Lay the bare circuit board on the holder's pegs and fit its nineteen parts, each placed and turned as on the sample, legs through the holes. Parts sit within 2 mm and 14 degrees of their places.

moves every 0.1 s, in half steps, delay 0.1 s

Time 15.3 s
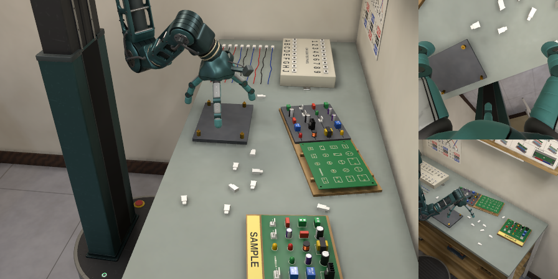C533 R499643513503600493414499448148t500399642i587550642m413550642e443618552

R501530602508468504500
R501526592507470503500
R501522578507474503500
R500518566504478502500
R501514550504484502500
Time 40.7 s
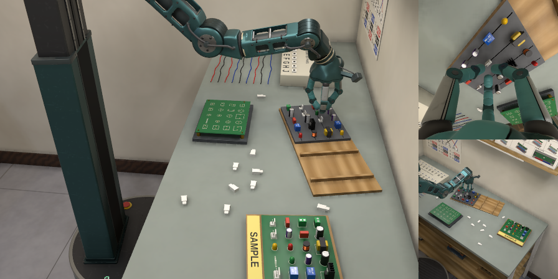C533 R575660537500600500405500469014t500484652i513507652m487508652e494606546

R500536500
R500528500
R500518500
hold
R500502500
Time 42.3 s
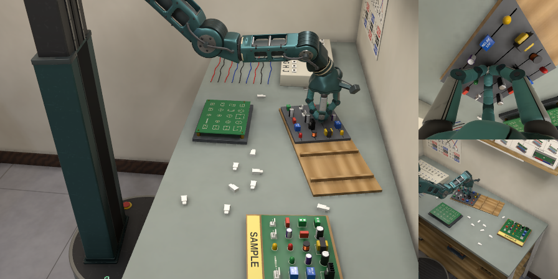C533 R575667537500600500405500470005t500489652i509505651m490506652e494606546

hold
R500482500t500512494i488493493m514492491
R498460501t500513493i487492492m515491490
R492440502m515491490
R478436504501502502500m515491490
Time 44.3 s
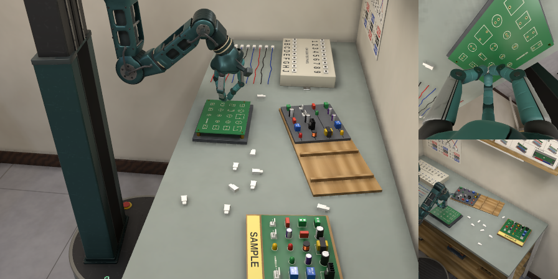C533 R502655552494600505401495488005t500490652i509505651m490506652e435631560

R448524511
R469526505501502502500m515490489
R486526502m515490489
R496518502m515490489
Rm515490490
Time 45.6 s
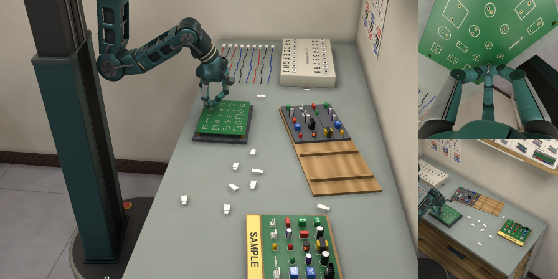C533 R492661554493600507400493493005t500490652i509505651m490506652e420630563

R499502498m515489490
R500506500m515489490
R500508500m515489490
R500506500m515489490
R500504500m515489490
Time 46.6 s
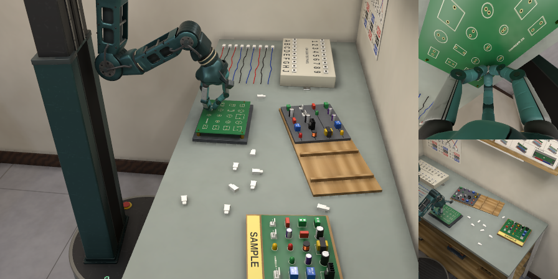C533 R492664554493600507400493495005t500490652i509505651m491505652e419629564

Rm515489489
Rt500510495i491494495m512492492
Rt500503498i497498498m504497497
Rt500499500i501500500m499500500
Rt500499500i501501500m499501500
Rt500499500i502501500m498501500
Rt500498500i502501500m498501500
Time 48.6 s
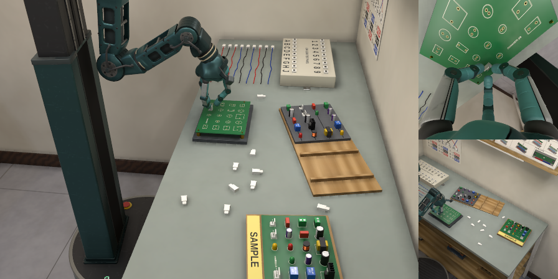C533 R492660554493600506400493495018t500482652i514508652m485509652e420630563

R530476493501482497500i501501500
R546484490501474497500
R558490486501468497500
R566492485500464496500
R568494484500462496500
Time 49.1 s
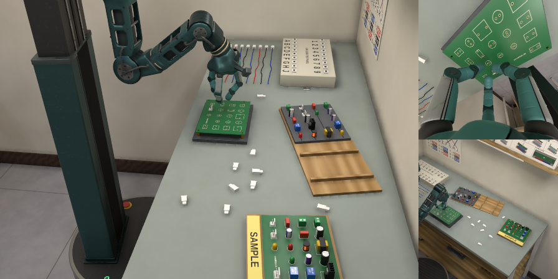C533 R503655551494600506403496475020t500482652i516509652m485509652e433631560

R568496484500462496500
R568496484500464496500
R568496484500464496500
R568498484500462496500
R568498484501462497500
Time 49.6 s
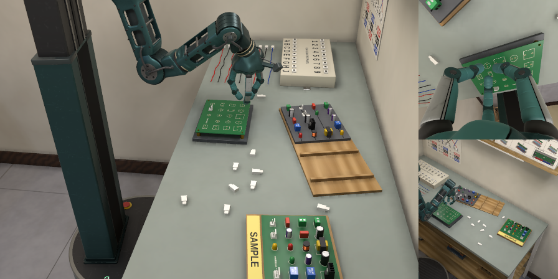C533 R521654547496600504417498444020t500482652i516509652m485509652e452629554

R568500484501462497500
R567500482500462496500
R568500484500462496500
R568500484498462496500
R566502485498462496500
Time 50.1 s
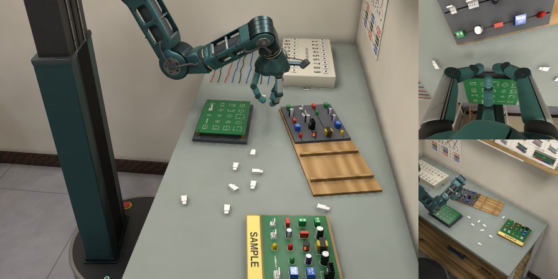C533 R538654543497600503441500419020t500482652i516509652m485509652e470623548

R566504485498464496500
R568504484500464496500
R566504485500464496500
R561506485498466496500
R554508488499470498500
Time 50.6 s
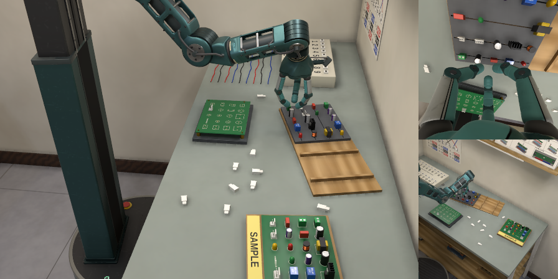C533 R555655539499600501470501404020t500482652i516509652m485509652e487611542

R544510491499474498500
R536512492499480498500
R522518494499488498500
R510520498499494498500
R502516499
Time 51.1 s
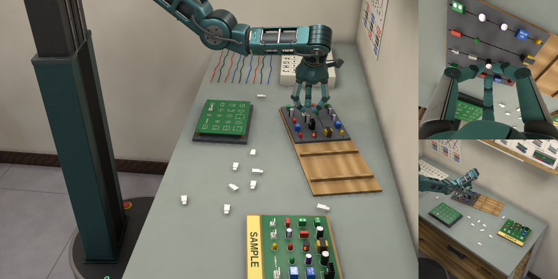C533 R565659537500600500488500401020t500482652i516509652m485509652e499598539

hold
R500500500500500500500
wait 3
R498510501
R498518501
R500522500
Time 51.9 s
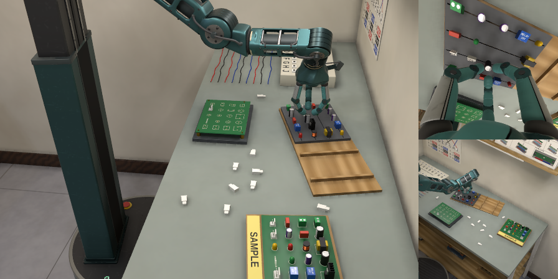C533 R565660537500600500489500401020t500482652i516509652m485509652e500597539

R502520499
R500516500
R500510500
hold
hold
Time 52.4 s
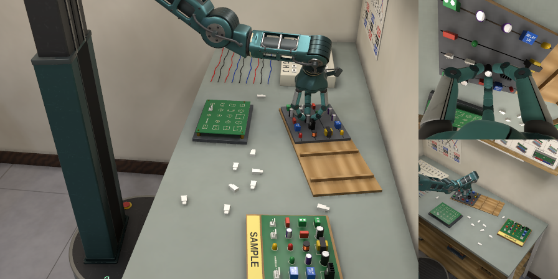C533 R565665537500600500489500401020t500482652i516509652m485509652e501596539

hold
Rt500505500i496498500m504498500
hold
Rt500505500i496498500m504498500
Rt500501500i499500500m501500500
Rt500505497i494496496m507496496
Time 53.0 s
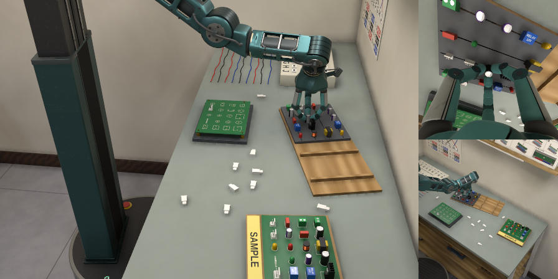C533 R565665537500600500489500401014t500485653i513508653m487508653e501596539

Rt500510495i488493493m513493493
Rt500513493i484491490m517490490
hold
R500488500m515491491
R500470500
R502452499499498498500
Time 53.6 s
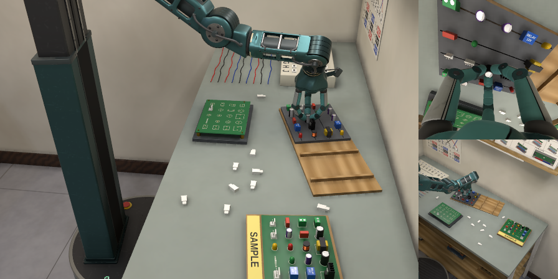C533 R565664537500600500489500401011t500487652i512507652m488507652e500597539

R504442498497494495500
R510450498495488489500
R517474499492480482500
R522492499490474478500
R523498498489472476500
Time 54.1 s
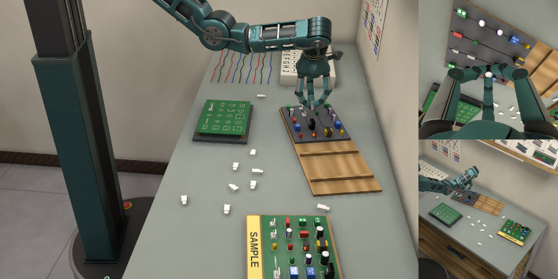C533 R568653536510599496499496400011t500487652i512507652m488507652e498600540

R523498498488472475500
R522498501488472475500
R521496503488472475500
R521494503486470475500
R520494506487470477500
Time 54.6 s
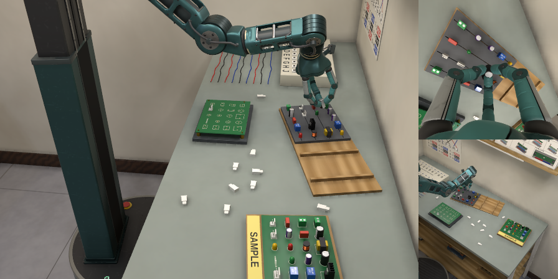C533 R574652536531595492520485403011t500487652i512507652m488507652e496603542

R519494509487470477500
R518494509487470477500
R516490510487470477500
R514490511487470477500
R513490514488470479500
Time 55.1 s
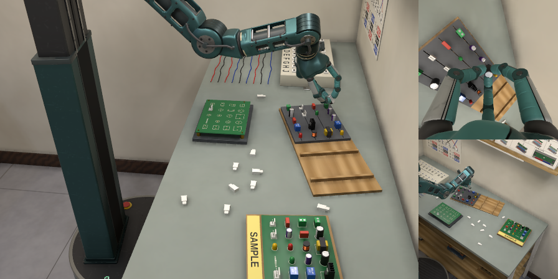C533 R579650538552585493540468414011t500487652i512507652m488507652e493606544

R511490515486470480500
R509490515486470480500
R508490516486470480500
R507488519486470480500
R503490521484470481500
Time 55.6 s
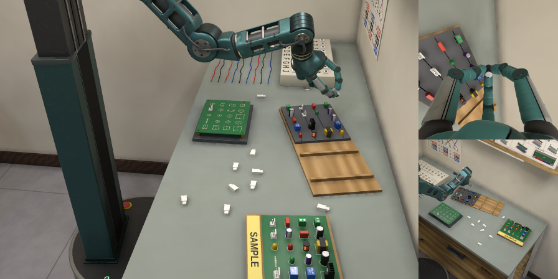C533 R583647542568573500554450432011t500487652i512507652m488507652e490610546

R503488521484468481500
R501490522484468481500
R499488521484468481500
R495490522485468483500
R493490523483468483500
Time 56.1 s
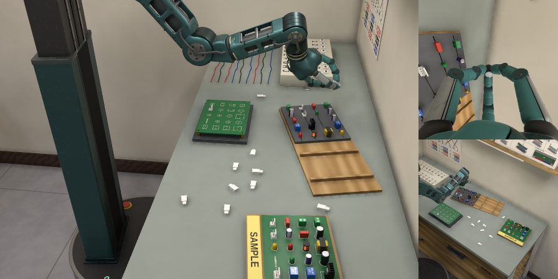C533 R583644548578561512560432457011t500487652i512507652m488507652e486613548

R494492525483468483500
R492492526483468483500
R488492526483468483500
R485492525483468483500
R485494525484468485500
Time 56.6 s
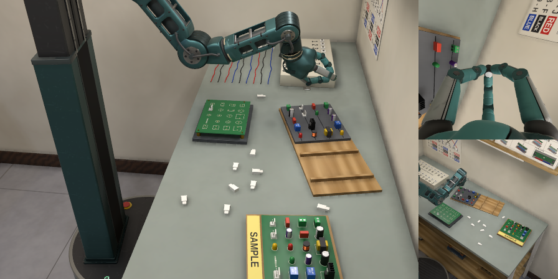C533 R581641555581552526557419485011t500487652i512507652m488507652e483616550

R485494525483468486500
R482496524483468486500m516491490
R478498524483468486500
R478498524483468486500
R475500523481468487500
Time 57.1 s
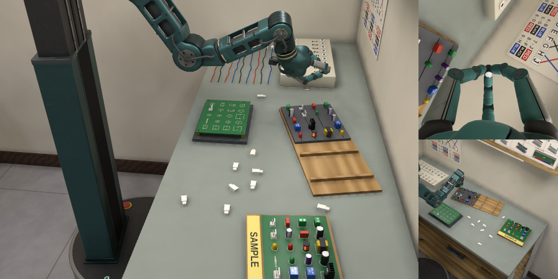C533 R577640561577547542546412513011t500487652i512507652m488507652e479619551

R474502521481468487500
R473502522481468487500
R472502520480468490500
R472502520480468490500
R470506516480468490500
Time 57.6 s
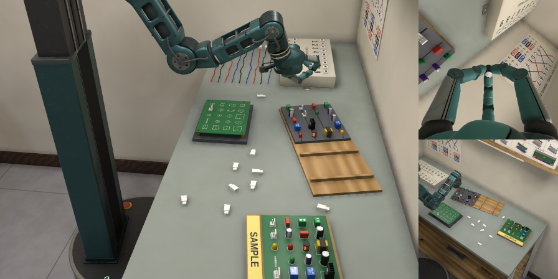C533 R570640567569547555529413540011t500487652i512507652m488507652e474621553

R467508515480468490500
R467506513480468490500
R467506513480468490500
R467508511479468492500
R467510509479468492500
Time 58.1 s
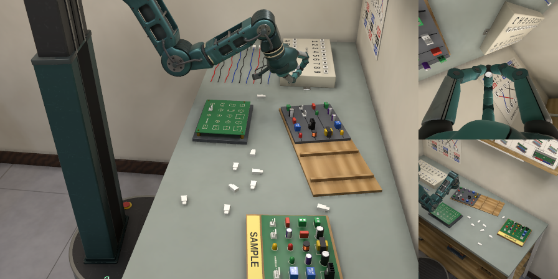C533 R561642571556553564506420560011t500487652i512507652m488507652e470624554

R464512508479468492500
R462512504479468492500
R463510502477468493500
R465512501477470493500
R471510500482476495500
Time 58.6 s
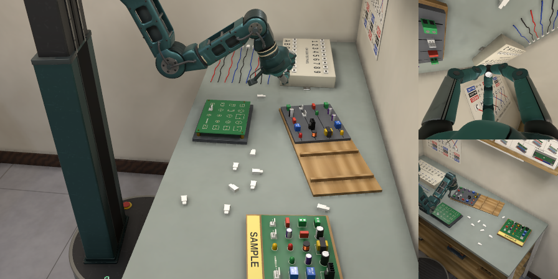C533 R551645573541563566482434573011t500487652i512507652m488507652e465625556

hold
R497500499497496499500
hold
hold
R487506500490488498500
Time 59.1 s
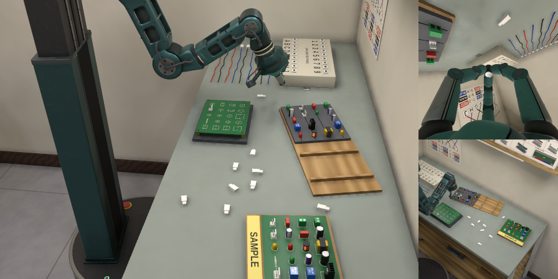C533 R547647573535567565472441576011t500487652i512507652m488507652e463626556

R471510496480476496500
R462512494476470496500
R463512491476468496500
R464512490476468496500
R465512487476470496500
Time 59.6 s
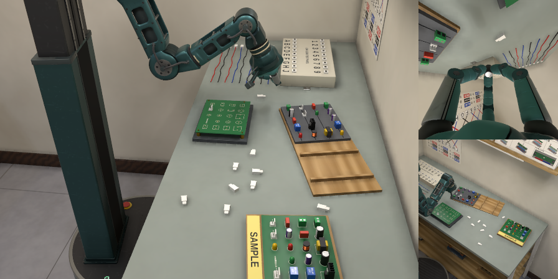C533 R540649571525576560456454577011t500487652i512507652m488507652e460627557

R465514486474470497500
R466512483474470497500
R467510480474470497500
R468508479475470498500
R468508478473470499500
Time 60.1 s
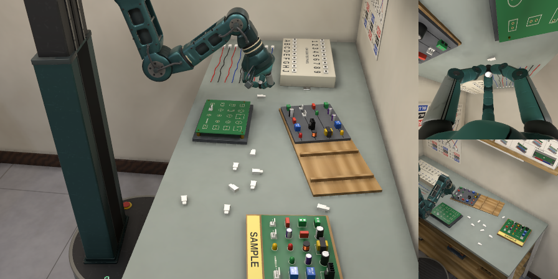C533 R531652567513588547434473570011t500487652i512507652m488507652e454629558

R469508475473472499500
R470508474473472499500
R470508474473472499500
R471506471473472499500
R473504471471472500500
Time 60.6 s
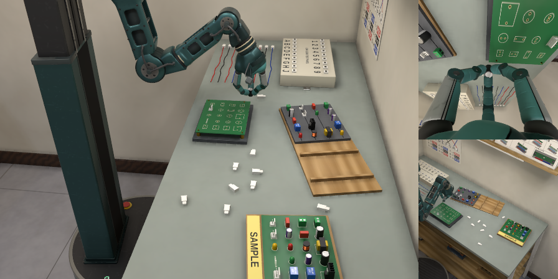C533 R523655560504596526418488556011t500487652i512507652m488507652e449630559

R478504471474474501500
R479506474477478502500
R483506477480482500500i485492492m516492490
R485508483485484500500i485492492m517492490
R490516489489490501500i485492492m516492490
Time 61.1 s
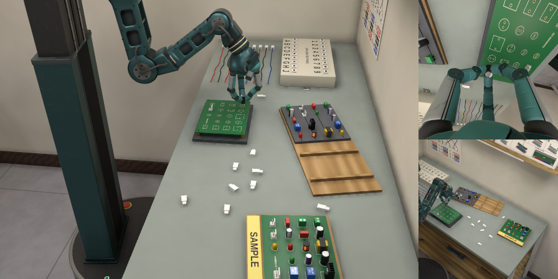C533 R517656552500600505408498538011t500487652i512507652m488507652e443631559

R495520494i485492492m516492490
R499516498498498501500m516492490
R500506500m516492490
Ri485492491m516492490
Ri485492491m516492490
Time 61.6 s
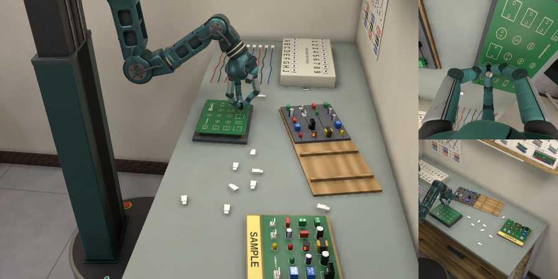C533 R516660550500600500406500533011t500487652i512507652m488507652e440631559

Ri485492491m516492490
Rm516492490
Rm517492490
R502502499500502500500m517492490
R502504499m517492490
R502506499m516492490
R500506500m516492490
R500506500m517492490
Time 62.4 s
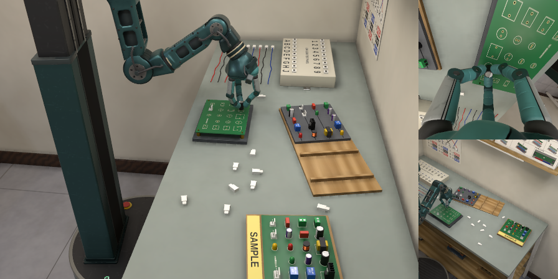C533 R516660550500600500406500534011t500487652i512507652m488507652e440631559

Rm517492490
R500504500m517492490
R500506500m517492490
R500506500m517492490
Rm517492490
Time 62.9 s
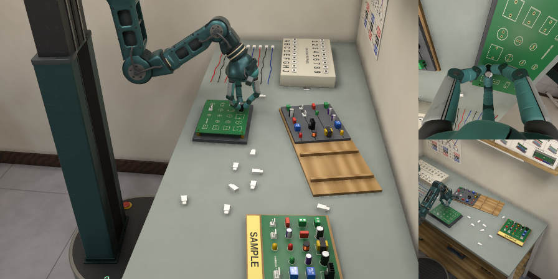C533 R516662550500600500406500534011t500487652i512507652m488507652e439631559

Rm517492490
Rm517492490
Rt500508496i489494494m513494493
Rt500503499i496498498m504498498
Rt500499500i501500500m499500500
Rt500499500
Rt500498500i501501500m499501500
Rt500498500i502501500m498501500
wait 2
Rt500499500
Rt500498500
Rm499501500
Ri501500500
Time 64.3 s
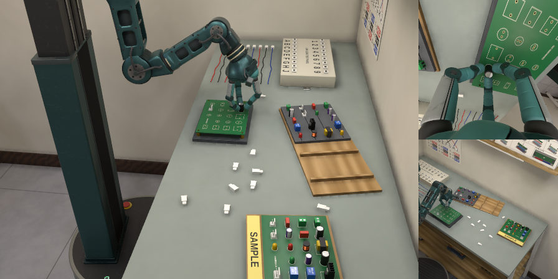C533 R516662550500600500406500534019t500482652i515509652m485509652e439631559

R500498500t500498500i502501500m498501500
R500494500
R500490500t500497500i503502500m497502500
R500484500
R500478500t500503500i498499500m502499500
R504470500t500504499i496497499m505497499
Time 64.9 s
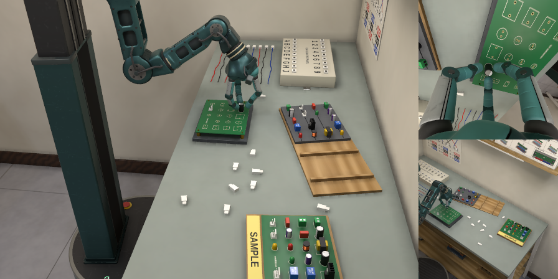C533 R516660550500600500406500534026t500479652i518510652m482510652e440631559

R514466502500502500500t500501500i499499500m501499500
R540470506t500502499i498499499m502499499
R569478510500504500500t500506497i492496496m507496496
R590486513500504500500t500501500i499499500m502499500
R602492515500504500500t500504499i494497498m506496498
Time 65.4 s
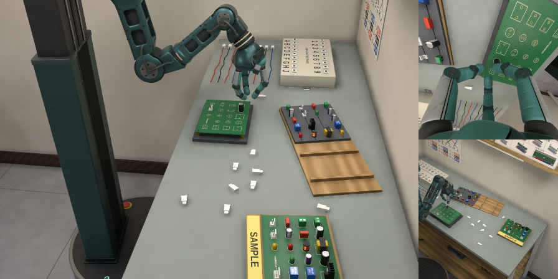C533 R524653551500600500407500536016t500484651i514508651m486508651e451630559

R606496515500506500500t500507497i491495495m510494495
R608498514t500498502i503502502m497502502
R606500515499506498500
R606502515501506497500
R606506515501506497500
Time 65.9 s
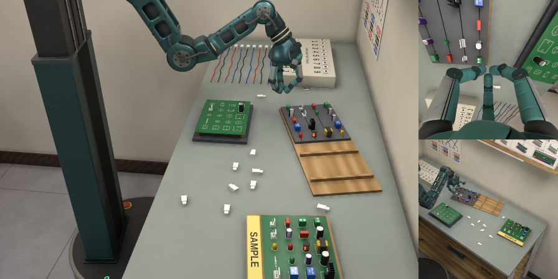C533 R550652555499600500408499540011t500485652i512507651m489506651e475621561

R603510514499504498500t500499500
R594514513499504498500
R585516511499504498500
R568520508501504497500
R552522507
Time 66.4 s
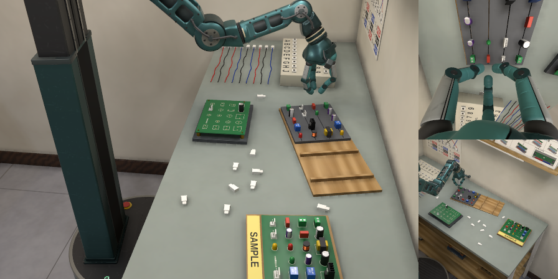C533 R576654559499600500410499543018t500483653i515509652m485508652e495606563

R530526504
R514524502
R504516500
hold
hold
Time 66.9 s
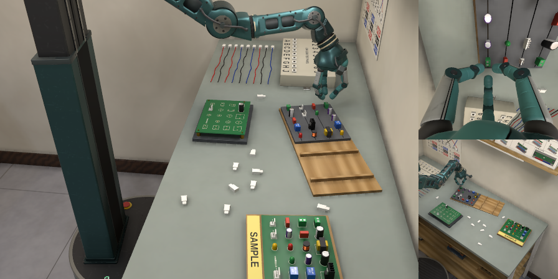C533 R583660560500600500410500544018t500483653i515509652m485508653e502599564

hold
R499512498500502500500
R499524498
R500530500500502500500
R500526500
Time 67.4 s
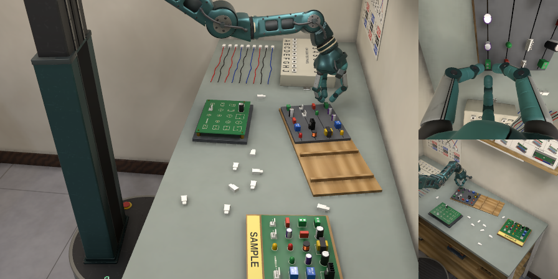C533 R583664560500600500411500545018t500483653i515509652m485508652e502599564

R500518500
R500512500
hold
hold
hold
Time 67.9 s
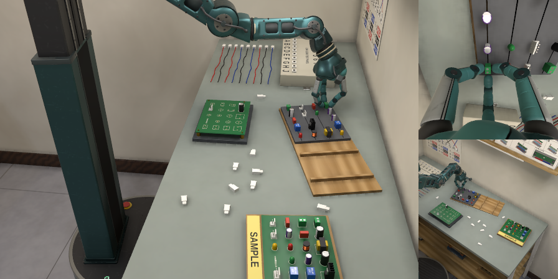C533 R583667560500600500411500545018t500483653i515509652m485508653e502598564

Rt500505500i496498500m504497500
hold
Rt500505500i496497500m505497500
Rt500500499i499500500m505497500
Rm505497500
Rt500500499m505497499
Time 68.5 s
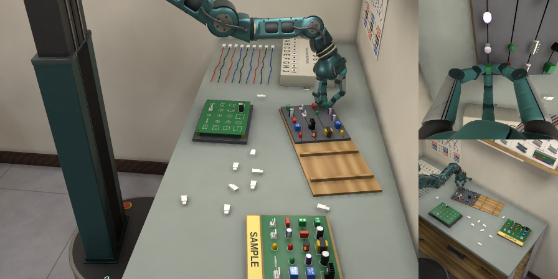C533 R583667560500600500411500545010t500486653i513507653m491505653e502598564

Rt500502500i497498499m502499499
Rt500505498i493496496m504498497
Rt500507497i491494495m506497496
hold
Ri492495496
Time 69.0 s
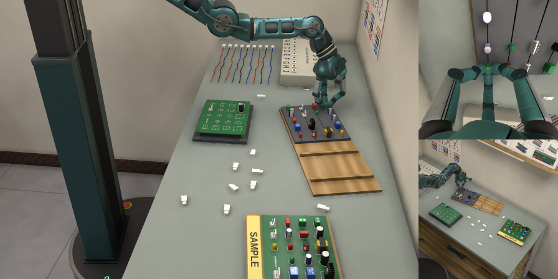C533 R583667560500600500411500545007t500486652i512507652m494504652e502598564

Ri492495496
Ri492495496
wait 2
R500482500t500509496i489493494m508495495
R498462501i488492494m509495495
R489442501i488492494
R474436501498502501500t500509496i488492494m509495495
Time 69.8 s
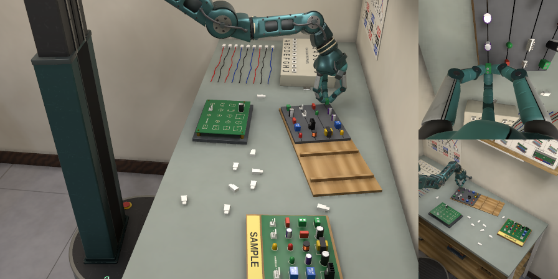C533 R583662560500600500411500545006t500487652i511507652m494503652e502599564

R442446503498506501500t500510495i488491492m509494494
R413460503496508502500t500511495i486490491m511493493
R395476502496510502500t500512494i485489490m512492492
R392484504496510502500t500513493i484489489m513492491
R391492502497510503500i484489489
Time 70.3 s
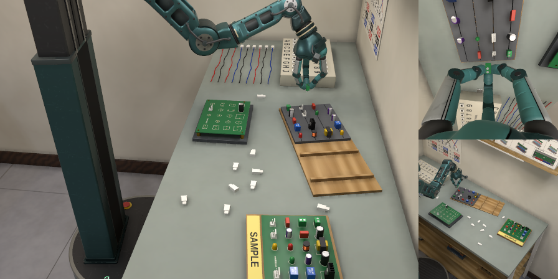C533 R564650560501600498414502551005t500487652i511506652m495503652e488612564

R391494502495510504500i484489489
R391498502495512503500i484489490
R392502504496512502500i485489490m512492492
R392504504496510502500i485489490
R395508502496510502500i485489490
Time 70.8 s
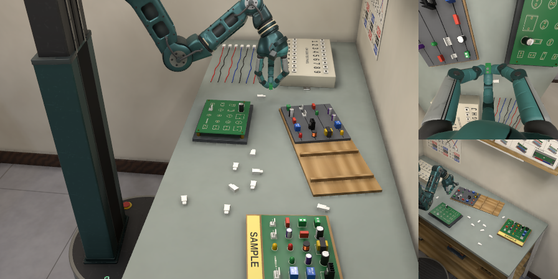C533 R536649561500600495419503559005t500487652i511506652m495503651e468624565

R406516502496510502500i485488490
R421526501497508503500i485488490
R453538500i485488489
R483548501i485488489m512492492
R500544500i485488489m512492492
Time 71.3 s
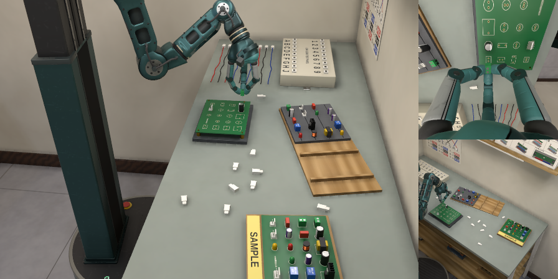C533 R517655561499600492423504563005t500487652i511506652m495503651e449630563

R502534499i485488489m512492492
R500518500i485488489m512492492
Ri485488489m512492492
Ri485488489m512492492
Ri485487490m512492492
